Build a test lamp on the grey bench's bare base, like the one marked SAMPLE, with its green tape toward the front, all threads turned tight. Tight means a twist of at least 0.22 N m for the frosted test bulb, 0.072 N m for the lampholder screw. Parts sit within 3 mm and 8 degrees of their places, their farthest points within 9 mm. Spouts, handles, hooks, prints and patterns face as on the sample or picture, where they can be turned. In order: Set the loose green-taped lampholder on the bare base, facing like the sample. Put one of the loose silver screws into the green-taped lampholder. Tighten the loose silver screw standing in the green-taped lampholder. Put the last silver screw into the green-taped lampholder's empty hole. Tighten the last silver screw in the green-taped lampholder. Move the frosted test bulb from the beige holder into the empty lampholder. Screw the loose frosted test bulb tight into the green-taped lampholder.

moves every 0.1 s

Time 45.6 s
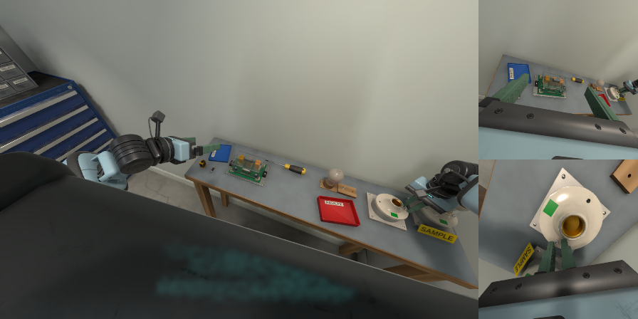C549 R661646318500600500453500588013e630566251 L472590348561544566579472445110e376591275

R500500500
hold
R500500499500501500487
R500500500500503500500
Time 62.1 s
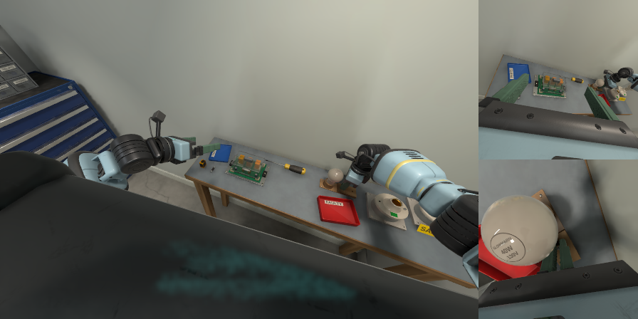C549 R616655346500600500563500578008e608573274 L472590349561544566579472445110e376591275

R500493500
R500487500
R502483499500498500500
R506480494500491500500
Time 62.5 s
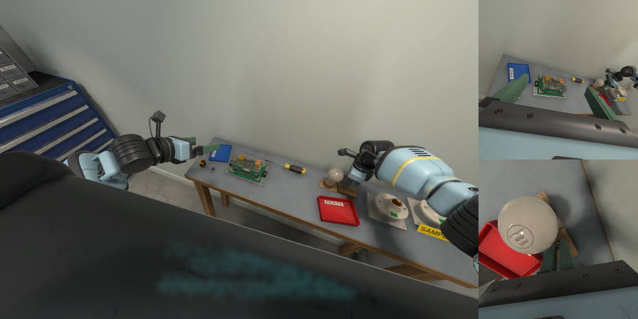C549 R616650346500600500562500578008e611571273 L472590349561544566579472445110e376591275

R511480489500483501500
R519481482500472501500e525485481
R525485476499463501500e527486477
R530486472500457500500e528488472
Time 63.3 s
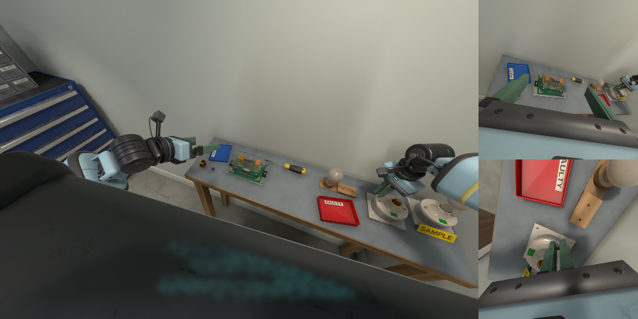C549 R635637327500600500467500594008e631561253 L472590349561544566579472445110e376591276

R511496490500483500500
R505498495499492500500
hold
hold
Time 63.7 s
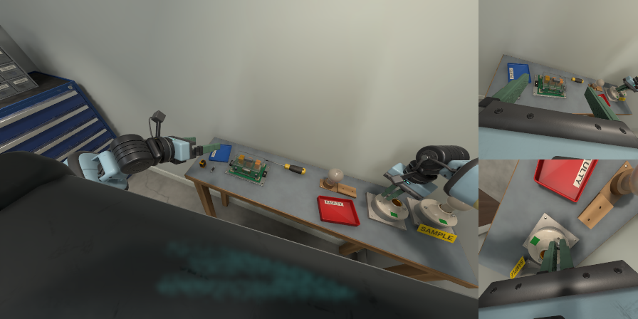C549 R638636325500600500452500588008e632560251 L472590349561544566579472445110e376591275

hold
R500504500
R501508500
R501512500
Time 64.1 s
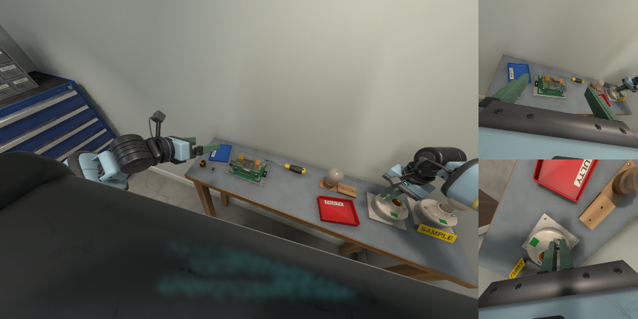C549 R639638325500600499452501588008e632561251 L472590349561544566579472445110e376591276

R501514500
R500513500
R500510500
R500507500
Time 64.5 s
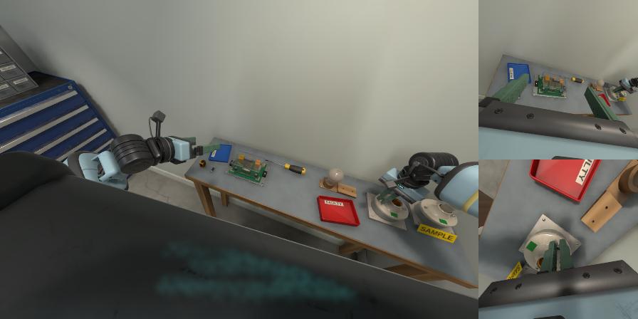C549 R639643325500600499452500588008e631564252 L472590349561544566579472445110e376591276

R500505500
hold
hold
hold
R500502500
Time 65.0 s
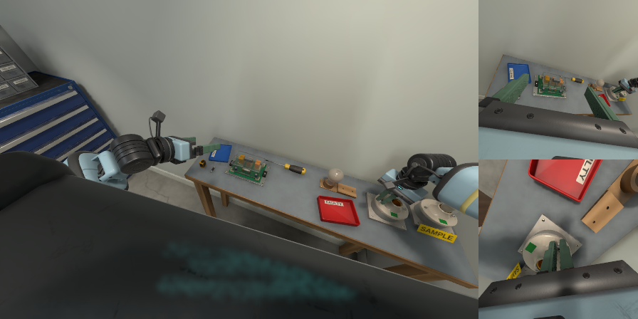C549 R639644325500600499452500588008e630564252 L472590349561544566579472445110e376591275

R500504500
R500506500
R500505500501504500500
R499503501501524500500
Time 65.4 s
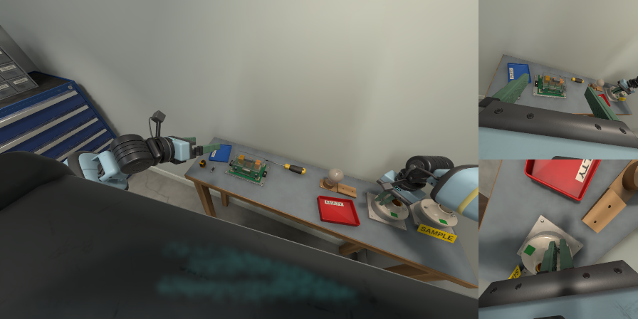C549 R639646325500600500458499591008e630565252 L472590349561544566579472445110e376591275

R499501502500546500500
R499501503499558500500
R500501504499560499500
R501501504499559499500
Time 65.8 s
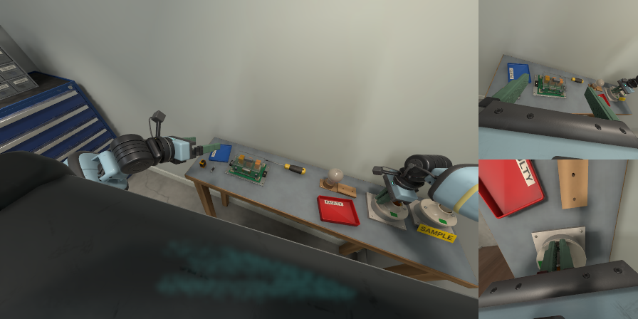C549 R639646326500600500539500592008e629566254 L472590349561544566579472445110e376591276

R501501503500559500500
R502501503500560499500e499499503
R503501503500559499500
R503501502500559499500
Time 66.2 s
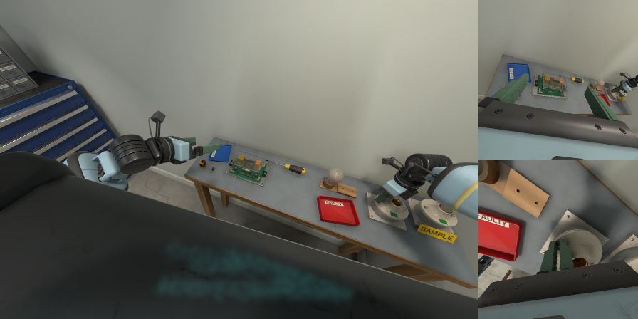C549 R640646326500600500595501530008e629566254 L472590348561544566579472445110e376591275

R503501502500560499500
R504501501500560499500
R503501501500556499500
R503501501500535499500
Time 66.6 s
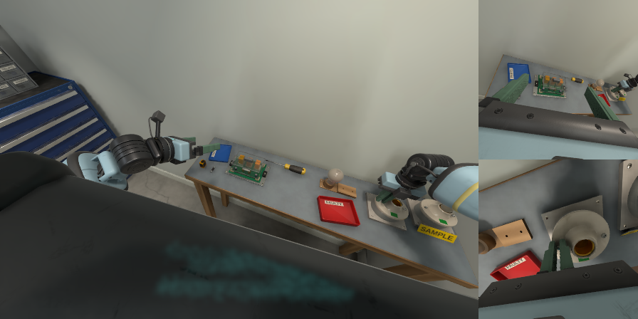C549 R641646326499600500587501450008e629567254 L472590348561544566579472445110e376591276

R502501501500513499500
hold
hold
R499499502501475500510
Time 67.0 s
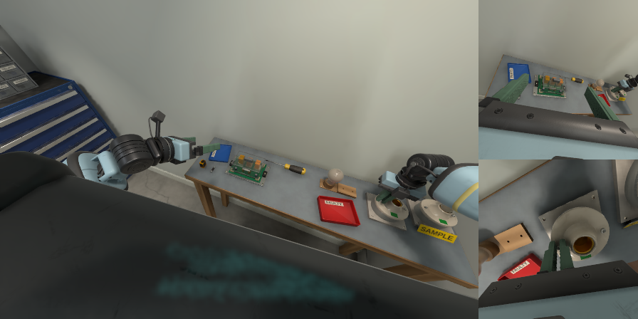C549 R641646326499600500586500449009e629567254 L472590348561544566579472445110e376591276

R496496503501451500505
R498496502501441499500
R497498502501439500500
R498500500500439500500
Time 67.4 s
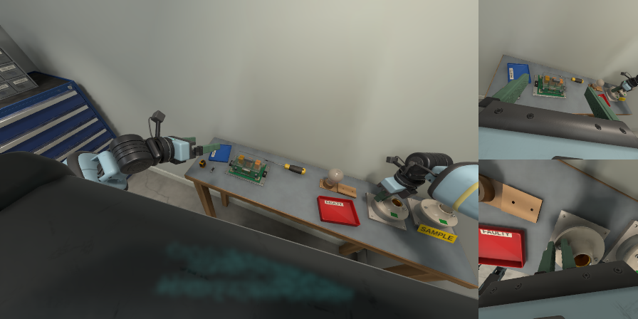C549 R639645327500600500595500532013e629566254 L472590348561544566579472445110e376591275

R499501498500440500500
R499502497500440501500
R500503496500441501500e501497499
R500503497500441501500e501497499
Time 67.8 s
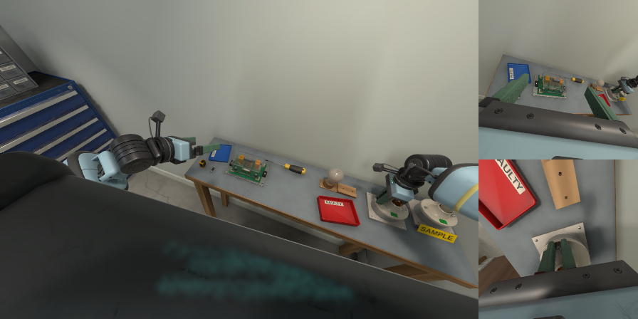C549 R639646326500600500536500593013e629566254 L472590349561544566579472445110e376591276

R500502497500440500500
R499504496500440500500
R500502497500445501500
R500502498499465501500
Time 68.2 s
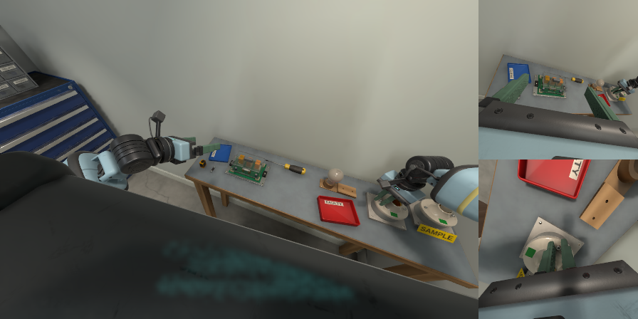C549 R639646325500600500457500590013e630565253 L472590349561544566579472445110e376591276

R500502499499486500500
hold
hold
R499501500500505500487
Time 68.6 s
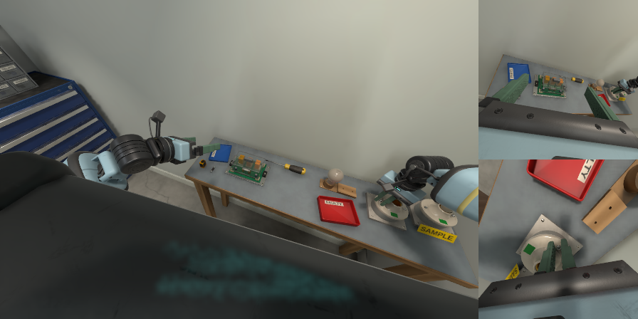C549 R639646325500600500452500588013e630565253 L472590349561544566579472445110e376591275

R499500501500513500500
R499500502500530500500
R500500503500548500500
R501500503500557500500
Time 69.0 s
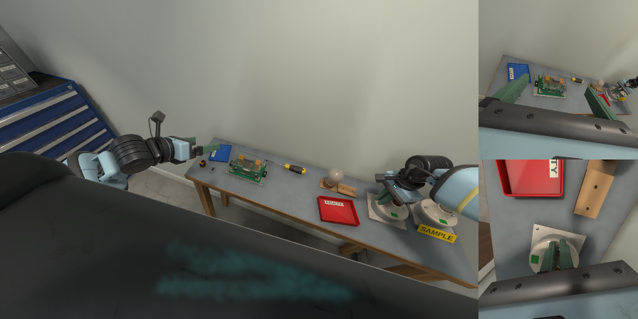C549 R639646325500600500502500600008e630566253 L472590348561544566579472445110e376591275

R502500503500557500500
R502500503500558499500
R503500502500558499500
R503500502500558499500e499498503
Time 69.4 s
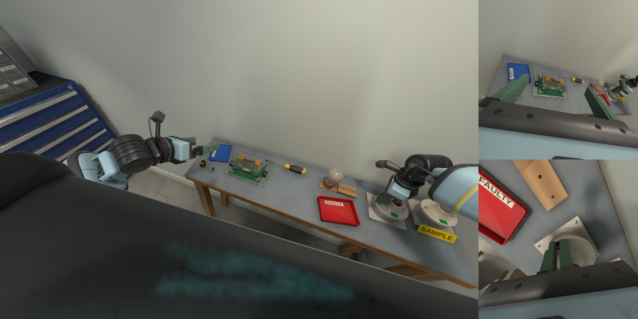C549 R639646326500600500577500564008e629566253 L472590348561544566579472445110e376591275

R503500501500558499500
R503500500500558499500
R503500500500557499500
R503500499499557499500
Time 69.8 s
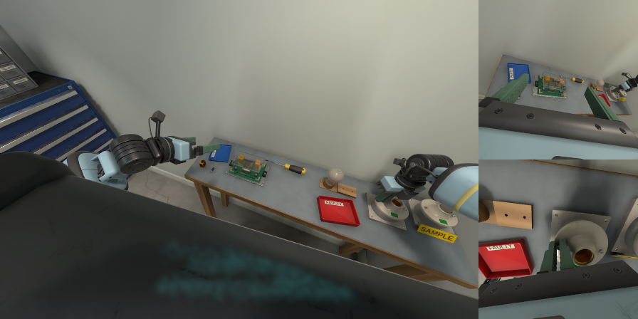C549 R640646326500600500599500485008e629566254 L472590348561544566579472445110e376591275

R502500498499554499500
R501500498500534500500
R500500499500513500500
hold
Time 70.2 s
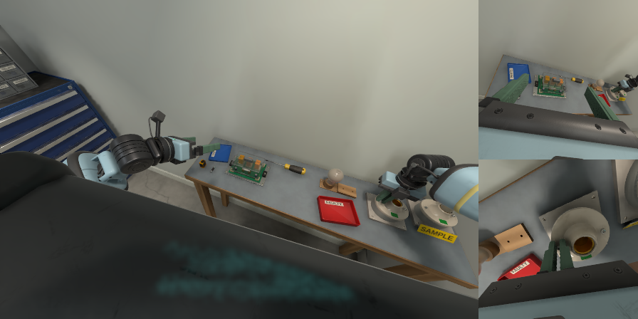C549 R641646326500600501584500446008e629567253 L472590348561544566579472445110e376591275

hold
R498496501499475500510
R496493503500451500505
R496493503500441500500
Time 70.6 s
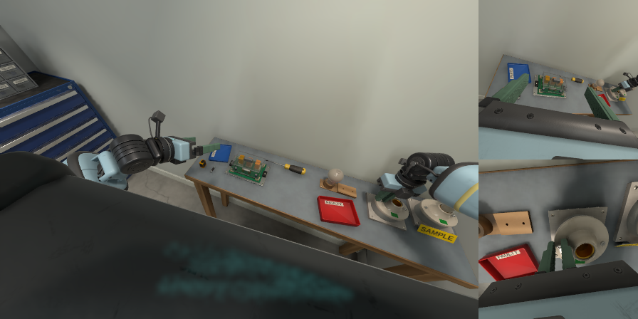C549 R640644327500600500599500488013e629566254 L472590348561544566579472445110e376591275

R497497501500440501500
R498502499500440501500
R499502498500440501500
R499502498500441500500
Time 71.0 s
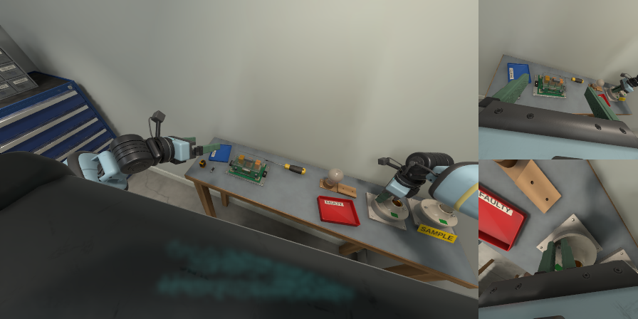C549 R639645326500600500572500569013e629566254 L472590348561544566579472445110e376591275

R499503497500441500500
R499503497500441501500e502497498
R500503497500440501500
R500501497500440501500
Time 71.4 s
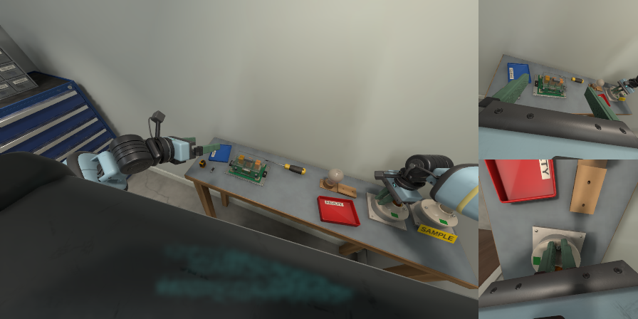C549 R639646325500600500493500600013e630565253 L472590348561544566579472445110e376591275

R500501497500445501500
R500501498500465500500
R500501500500486500500
R501500500
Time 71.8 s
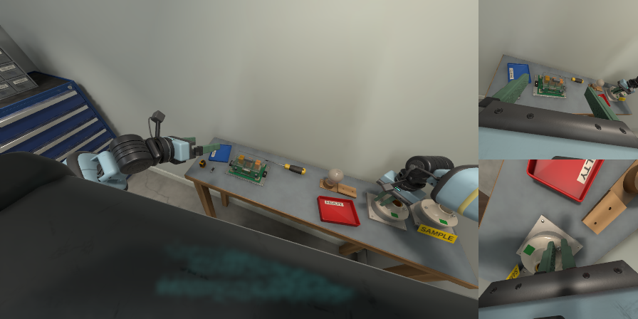C549 R639646324500600500452500588013e630565252 L472590348561544566579472445110e376591275

hold
R500500500500502500487
R500500500500505500500
R500500501500512500500
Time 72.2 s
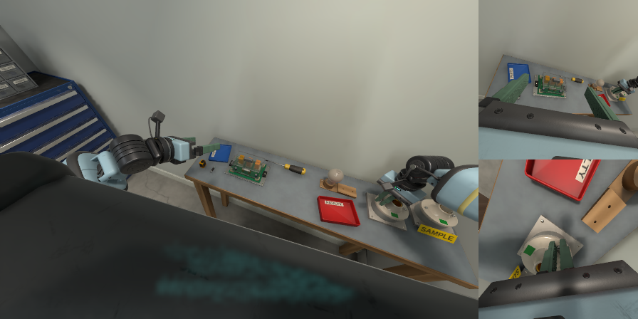C549 R639646324500600500456500590008e630565252 L472590348561544566579472445110e376591275

R499500502500530500500
R499500502500547499500
R500500503500555499500
R501500503500557499500
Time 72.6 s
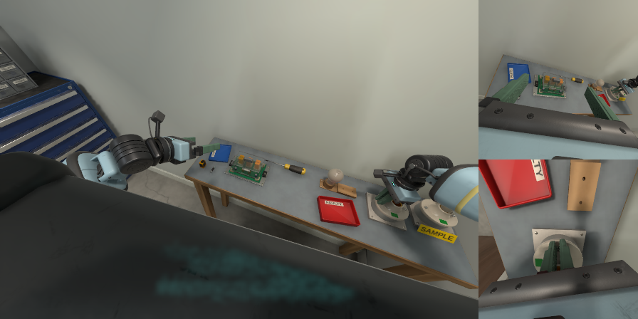C549 R639646325500600500523500597008e630566253 L472590348561544566579472445110e376591275

R502500502500557499500
R502500502500558499500e499498502
R502500502500558499500
R503500501500558499500
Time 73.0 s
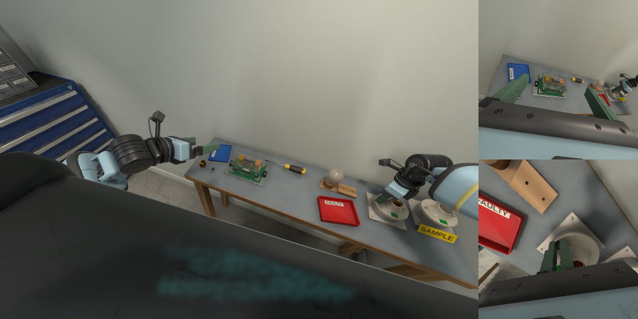C549 R639646326500600500589500546008e629566254 L472590348561544566579472445110e376591275

R503500500500557499500
R503500499500558499500
R502500499500558499500
R502500498500554499500
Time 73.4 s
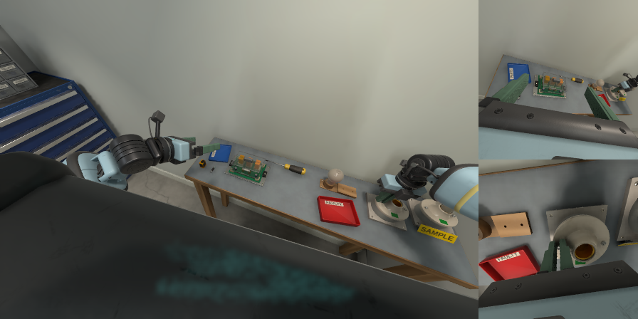C549 R640646326500600501593501464008e629566253 L472590348561544566579472445110e376591275

R501500498500534499500
hold
R500500499499502500500
hold
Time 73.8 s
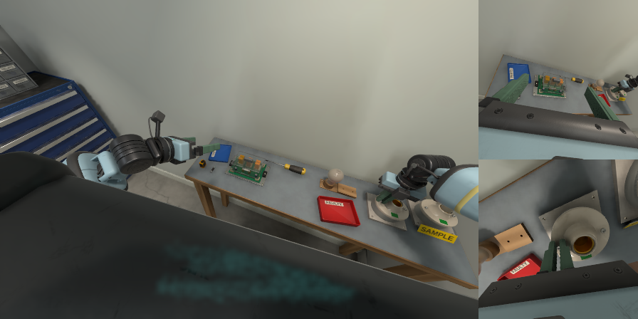C549 R640646326500600501584500446008e629566253 L472590348561544566579472445110e376591275

hold
R498496501500475500510
R496493503500451500505
R496493503500441500500
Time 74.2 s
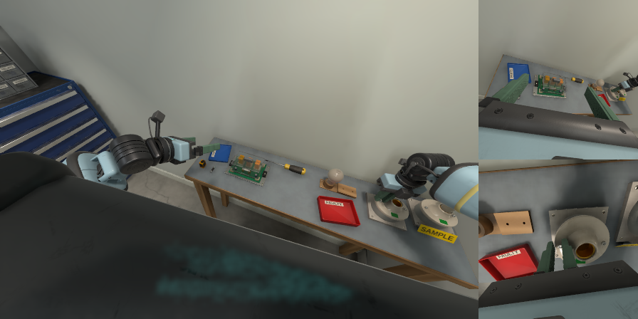C549 R640644326500600500599500488013e629566253 L472590348561544566579472445110e376591275

R498497501500440500500
R497502500500440501500
R498502499500440501500
R499502497500440500500e500496500
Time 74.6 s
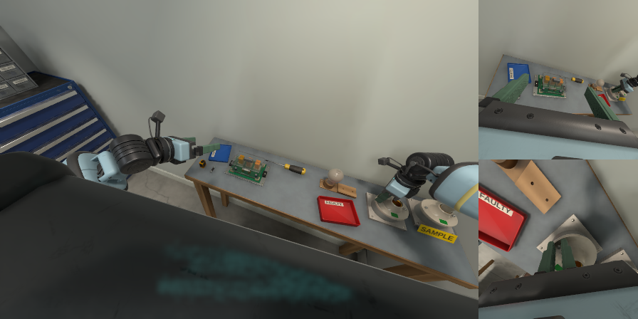C549 R638645326500600500572500569013e629566253 L472590348561544566579472445110e376591275

R500502497500440500500
R500502497500441500500
R499505496500441501500
R500503497500441501500
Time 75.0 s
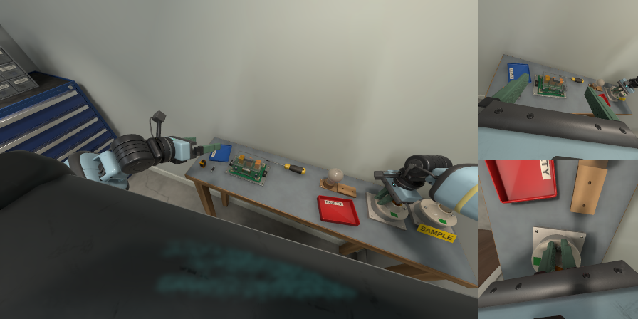C549 R639646325500600500493500600013e630565253 L472590349561544566579472445110e376591276

R501500498500445500500
R500500498500465500500
R500500499500487500500
hold
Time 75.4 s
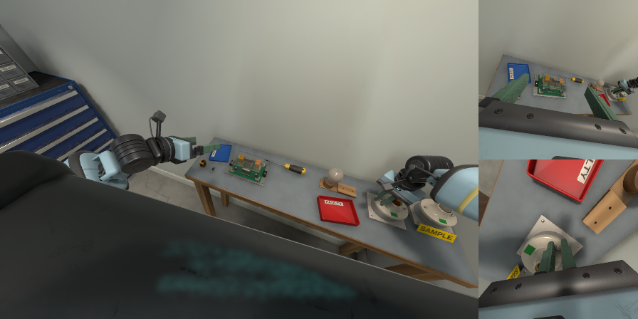C549 R639646325500600500452500588013e630565253 L472590349561544566579472445110e376591276

R500500501500500500500
hold
hold
R500500500500504500487
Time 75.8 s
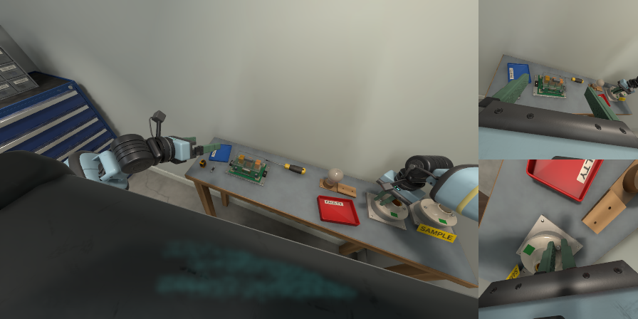C549 R639646325500600500453500588012e630565253 L472590349561544566579472445110e376591276

R500500500500512500500
R500500501500530500500
R500500502500547500500
R500500503500556499500
